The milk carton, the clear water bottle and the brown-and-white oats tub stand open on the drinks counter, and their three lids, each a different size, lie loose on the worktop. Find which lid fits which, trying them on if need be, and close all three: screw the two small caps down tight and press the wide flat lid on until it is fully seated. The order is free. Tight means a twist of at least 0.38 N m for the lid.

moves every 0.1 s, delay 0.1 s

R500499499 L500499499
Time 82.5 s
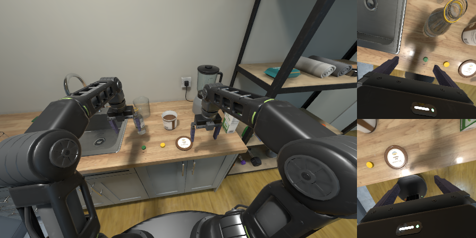C541 R536622347500600500599500514110e557540266 L433622361500600500599500515110e439549277

R500497499 L500496499
R500490499e500491500 L500490499e500491501
R500481498e500482500 L500482499e500482500
R500476498e500478500 L500476499e500478500
R501475498e500479500 L500475498e500479500
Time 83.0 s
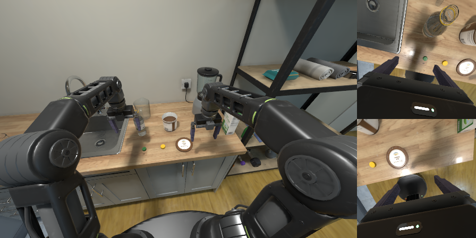C541 R536622347500600500599500514110e557541266 L433622361500600500599500515110e439550277

R501476499e500479500 L501476499e500480501
R500481499e498479501 L501481499e501480501
R500490499e497483501 L500490499e501484501
L500497499
hold
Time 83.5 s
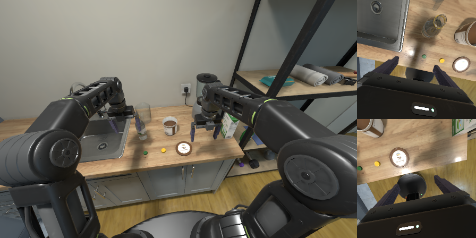C541 R536623347500600500599500514110e557541266 L433623361500600500599500515110e439550277

hold
hold
R501499499 L500499499500500500496
R505502501501500500500 L502504499500499500500
R510507505502500500496 L504511498500497500486
R518515509503500501500 L507520497501493500500
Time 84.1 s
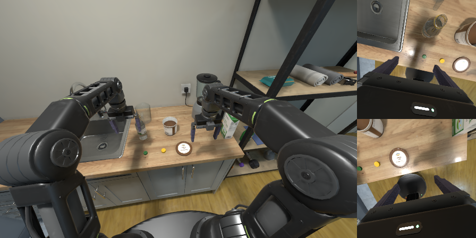C541 R536623348500600500599500514110e557540266 L433623361500600500599500515110e439549277

R525522513504501501492 L509527497501489500473
R531528517506501501500 L512533497501486500500
R534530519508500501495 L513536497501485500477
R536531520511500501500 L514535496500485500500
R536531520513501502495 L514532496500485500482
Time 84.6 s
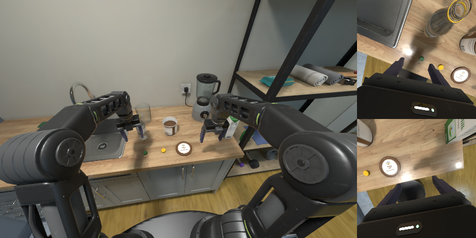C541 R550636356498600509599501514098e560541270 L439639360500600501593500536073e441549278

R536530520516501502500 L512529497501484500500
R536527521519501502497 L511527497501484500491
R534521522520501503500 L511526497500485500500
R532515521520501503500 L510524497500485500500
R527509518518500502500 L507518498500487499500
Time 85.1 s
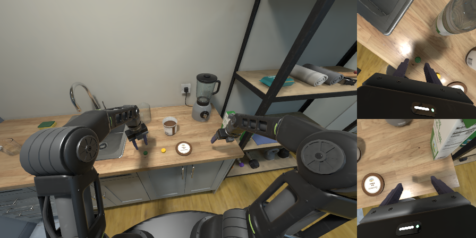C541 R570652368494593538599501512090e570544270 L445656359499600500579500562050e446552282

R522503514516500501500 L504512498500491499500
R517499511514501501500 L501506499500495500500
R513496509511501501497 L500501499
R511495507509501501497
R509494506509500500497
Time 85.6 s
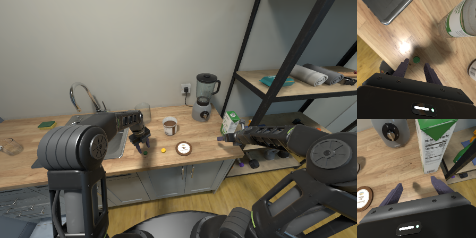C541 R581654375492579561599502512090e576545270 L448662358499600500568501573050e448553284

R509494505509500500500
R510492506509500501500
R513487509512500501500
R516481511516500501500
R519477511518501501500
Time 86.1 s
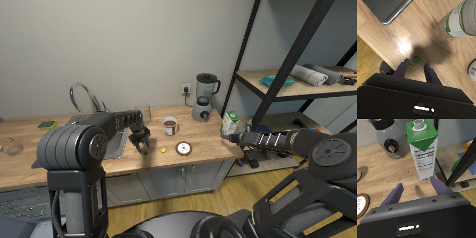C541 R587651380491567574599501512087e578546270 L447662358500600500569500573050e448553284

R519475510518501501500
R516479508515501501500
R510485505510501501500
R504492501505500500500
hold
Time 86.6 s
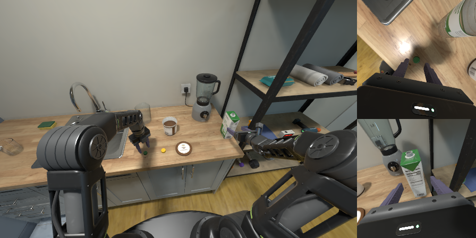C541 R596640385491544589599500510087e578547273 L447662358500600500569500573050e448553284

hold
hold
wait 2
R499498498 L499499498
hold
hold
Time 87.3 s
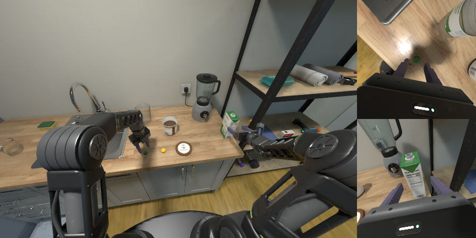C541 R596640385491543590599500510087e578547273 L447662358500600500569501573050e448553284

hold
R497501504 L500507499501500500497
R496504510500499500500 L499515499
R495508518 L499521499
R494512524500499500500 L499523499
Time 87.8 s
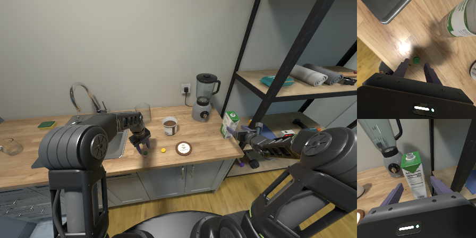C541 R595641387490543590599500511087e577548276 L447665358499600500569500573050e448554285

R493514529 L499518499500500500495
R494514531e492515536 L500510499500500500460
R496512527 L500504499500500500460
R498510522 L499501499500500500467
R498506515
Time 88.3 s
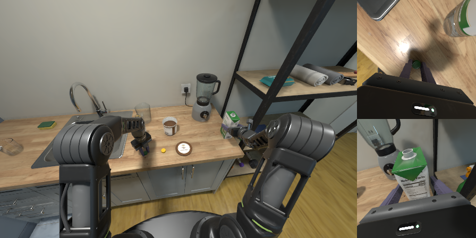C541 R593648402489543589599500512087e572554294 L448674358499600500569500573027e449556289

R498503508
R498500503
hold
hold
R500499499500500500460
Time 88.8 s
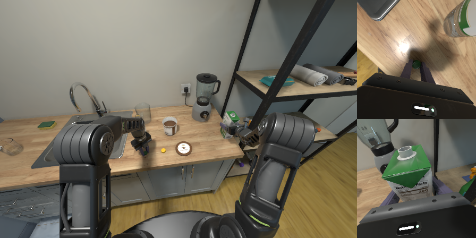C541 R592651407489543590599500512087e571557299 L447674358499600500569500573026e449557289

R500499499500500500460
R499499499501500500460
hold
R500499498500500500460
R500499498500500500460
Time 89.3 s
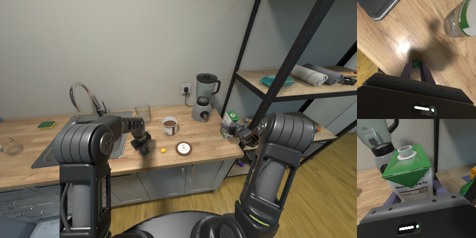C541 R592651407489543590599500512071e571557299 L447674358499600500569501573026e449557289

R500498499500500500460
R498499499500500500490
R498499499500500500490
R498499499500500500490
R498499499500500500490
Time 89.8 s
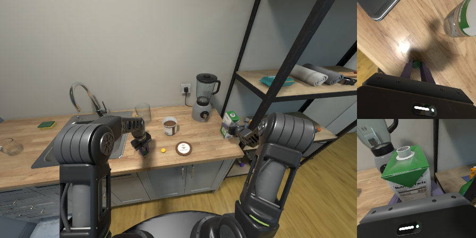C541 R592651407489543590599500512059e571557299 L447674358499600500569501573026e449557289

hold
hold
hold
hold
R498495499
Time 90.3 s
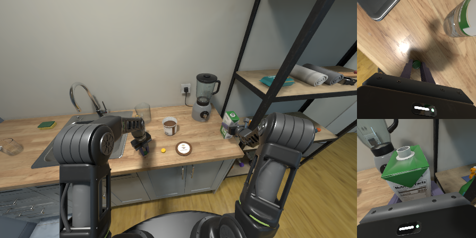C541 R592651407489543590599500512059e571557299 L447674358499600500569501573026e449557289

R497491498500499500500
R494484497500496500500
R489480494501493500500
R481482489501489500500
R474485485500485500500
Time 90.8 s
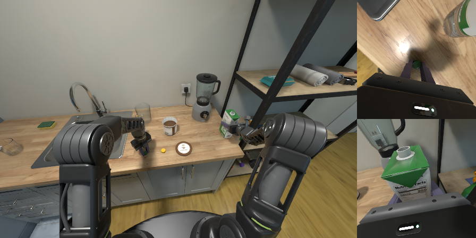C541 R588646405482543588598500520059e572555295 L447674358499600500569501573026e449556289

R471488482500483500500
R468490479501482500500
R465492476501482500500
R464492474501482500500
R463493472500481500500
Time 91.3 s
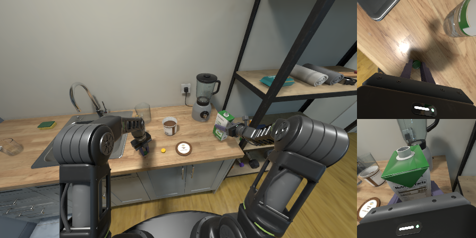C541 R572642395455543578587500550059e574552289 L447674358499600500569501573026e449556289

R462493470500481500500 L499499498
R461494467501482500500 L499495498
R461494465501482500500 L500488499
R461496463500481500500 L501478498500498500500
R460496461500481501500 L504469496500494500500
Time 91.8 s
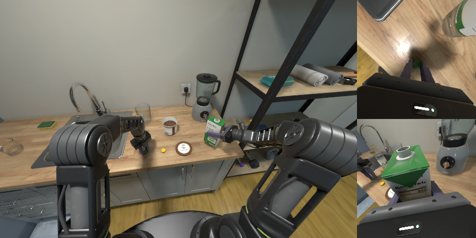C541 R552640378431543558565500576059e575550284 L448670358499600500568500573026e449555288

R460497459500481501500 L510463492500488500500
R461498458500481500500 L516461488500483500500
R463500457500482500500 L523462483500479500500
R463502455501482500500 L529465478500476500500
R465504453500481500500 L532468476500476501500
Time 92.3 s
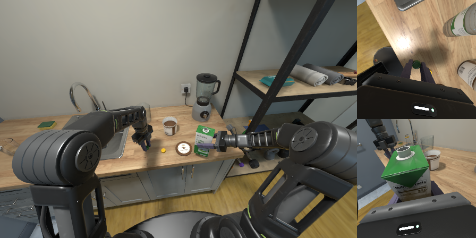C541 R531640356415543531535500594059e575548279 L457650352499600501544500590026e450548276

R467505453500481501500 L534471475499478500500
R471507453500482501500 L536473474499479500500
R475510453500482500500 L537475474499480500500e509493478
R481513459500485500500e491502512 L538476473500481500500
R486515469500488500500e490503516 L539478474500481500500
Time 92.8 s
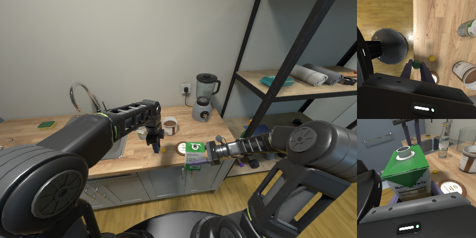C541 R515645331410543501501500600059e574548280 L476635339499600500504500600026e454542262

R492512480500492500500 L540479475500481500500
R497509490 L541480475499481499500
R499504495500499500500 L542481475499481499500
L541483476500481499500
L539485479500482499500
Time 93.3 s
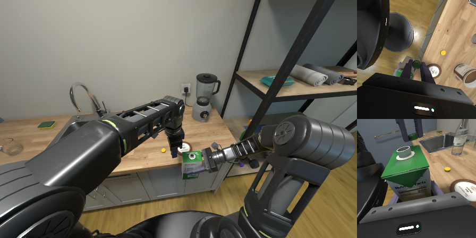C541 R512651324410542492492500600059e571549286 L499624326499600500468500595026e459541254

L534488482500484500500
L525491487500489500500
L516494492500493499500
L507497495
hold
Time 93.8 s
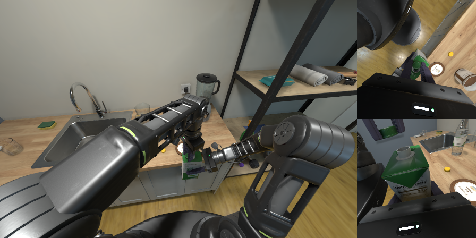C541 R512651324410542492492500600059e570549286 L514619319499600500448500585026e466541250

hold
hold
hold
L500500501500498500500
L503500503500495500500
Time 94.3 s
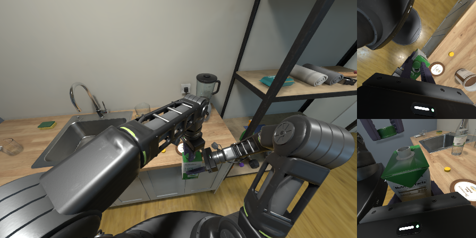C541 R512651324410542493492500600059e570549286 L514619319500600500448500585026e466541250

L507501507500491500500
L509502509501489500500
L507504508501491500500
L505505505500493499500
L502505502500496499500
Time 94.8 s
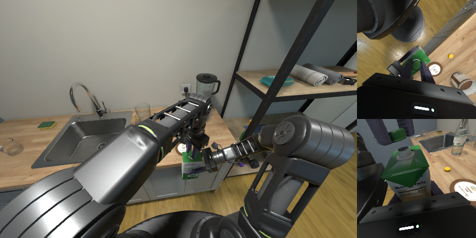C541 R512651324410542493492500600059e570549286 L518621324499600500435500576026e472543253

L501503500
L500501499
hold
hold
hold
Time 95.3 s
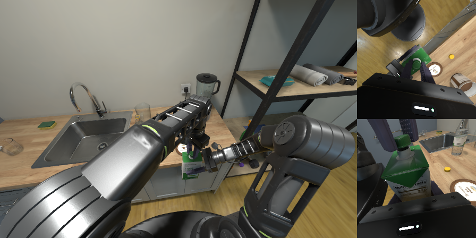C541 R512651324410542493492500600059e570549286 L519622324500600500433500574026e473544254

L499502498
L499504497
L499505498
L499505499
L499505499
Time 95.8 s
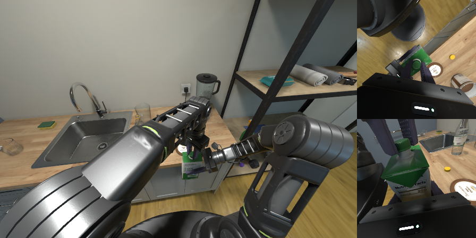C541 R512652324410542492492500600059e570549287 L519624324500600500433500574026e473544253

L499504498
hold
hold
L499501498
L498500498
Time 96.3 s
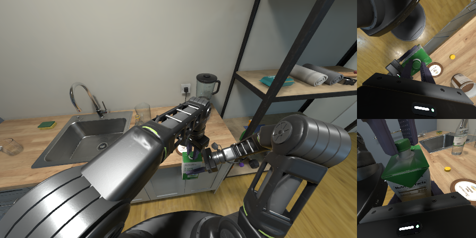C541 R512652324410542492492500600059e570550287 L519624324500600500433500574026e473544253

L497500497
L497501496
L499501496
L501501496
L502501498
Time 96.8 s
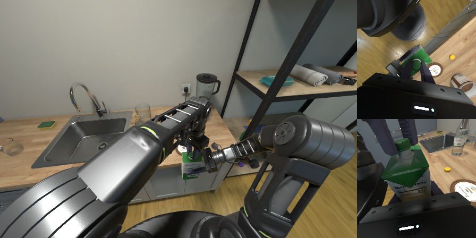C541 R512651324410542493492499600059e570549286 L519624324500600500433500574026e473543253

L503501499
L501501501
L499501502500500500500
L497500501
L496499500
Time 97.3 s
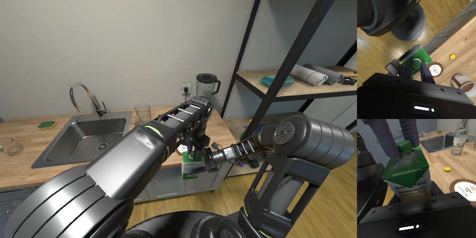C541 R512651324410542493492500600059e570549286 L519624325500600500433500574026e474544254

L495499499
L495499497
L496499496
L498499495
L500500497
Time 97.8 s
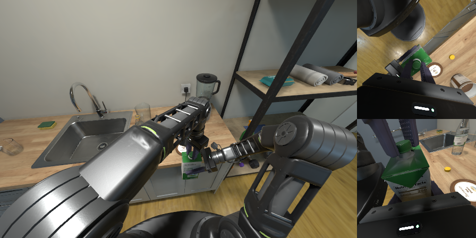C541 R512651324410543493492500600059e570549286 L518624324500600500433500574026e473543253

L501501499
L500502499
L499502499
hold
hold
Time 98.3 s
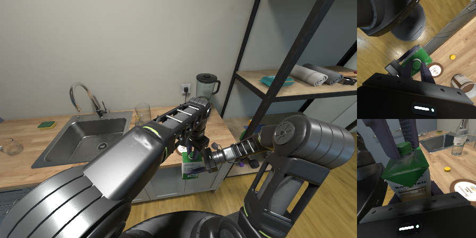C541 R512652324410543493492500600059e570549286 L519625324500600500433500574026e474544253

L499501498
hold
L499501498500503500500
L499501498500522500500
L499501498500542500500
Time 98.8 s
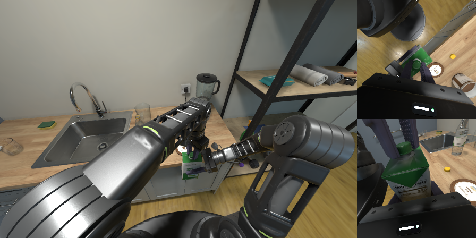C541 R512652324410543493492500600059e570549286 L519625324500600500438500578026e473544254

L499501498500551500500
L499501498500553500500
L499500498500553500500e493500506
L499500498500553500500
L499500498500554500500
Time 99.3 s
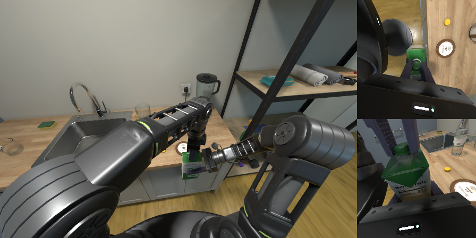C541 R512651324410543493492500600059e570549286 L519625324500600500528500596026e469543257

L499501499500553500500
L499501499499552500500
L499500498499553500500
L499500498500553500500
L499500498500552500500
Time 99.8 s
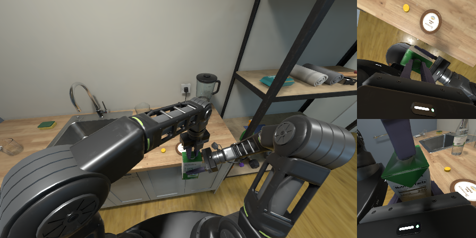C541 R512651324410543493492500600059e570549286 L519625324500600501596500527026e464543261

L499500498499552500500
L499500498499553500500
L499500498500553500500
L499500498500552500500e497501504
L499499498499552500500
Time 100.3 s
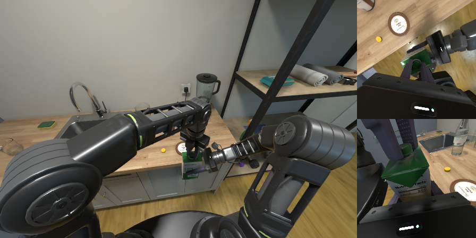C541 R512651324410543493492500600059e571549286 L519625324500600501575501434026e459543264

L499499498499552500500
L499500498500553500500
L499500498500553500500
L499499498499552501500
L499499498499552501500
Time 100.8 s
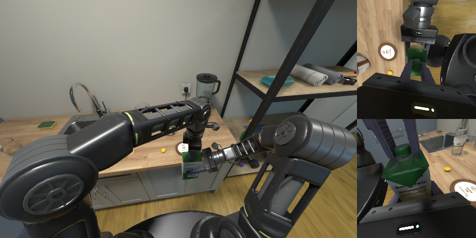C541 R512651324410542493492500600059e571549286 L519625324501600501485501401026e457544267

L499499498500553500500
L498499498500553500500
L498499498499553501500
L499499498499551501500e499502505
L500499498500546500500
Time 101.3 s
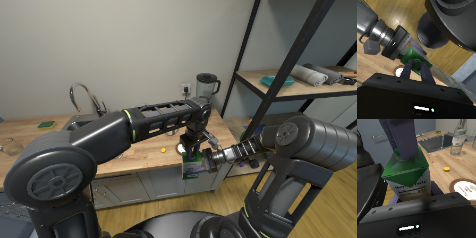C541 R512651324410543495494500600060e571549285 L519625324500600499409500458027e454545271

L499499498500538500500
L498499499500534500500
L498499498500532500500
L499499499500521500500
hold
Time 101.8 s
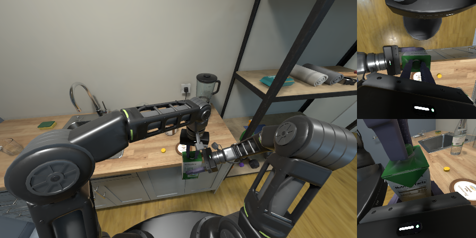C541 R512651324410543494493500600059e571549286 L519625324500600500402500520026e452546272

L499499499500504500500
hold
hold
hold
hold
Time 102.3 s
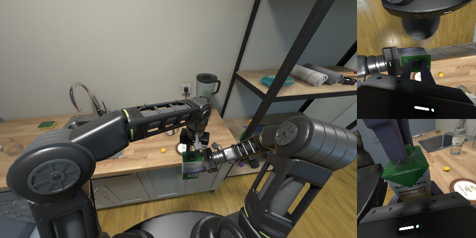C541 R512651324410543494494500600059e571549285 L519625324500600499403500523026e452546273

L499499499500516500500
L499499499500528500500
L499499498500521500500
hold
hold
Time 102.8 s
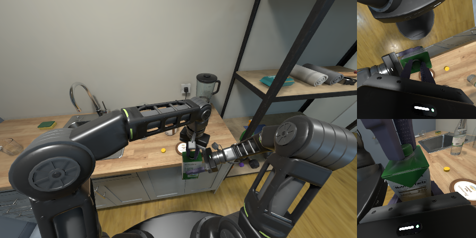C541 R512651324410543494493500600059e571549286 L519625324500600499412500547026e452547274

R499498498500497500500 L499499498501502500500
hold
L499499499500510500500
L500499499500523500500
R500498498 L500499499500524500500
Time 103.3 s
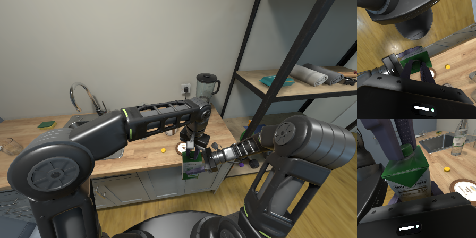C541 R512651324410542493492500600059e571549286 L519625324500600500417500555027e451547274

L499499498500513500500
L499499498
hold
R499498499500497499500
hold
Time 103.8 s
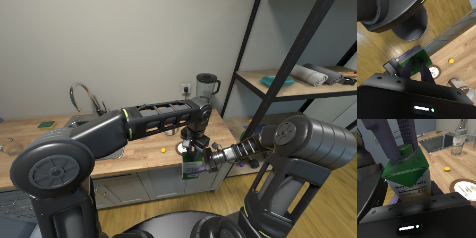C541 R513651324410542493492500600059e571549286 L519625324499600500426500567026e451547275

R499498498
L500499498500501500517
hold
hold
hold
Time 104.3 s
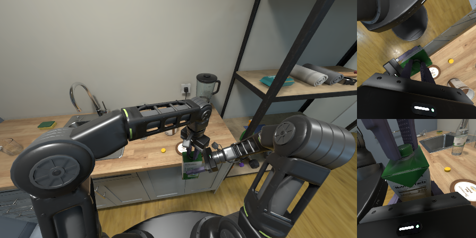C541 R512651324410543492491500600059e570549286 L519625324499600500426500567030e451547275

R499498499500500500500
hold
R500498499500501500500
hold
hold
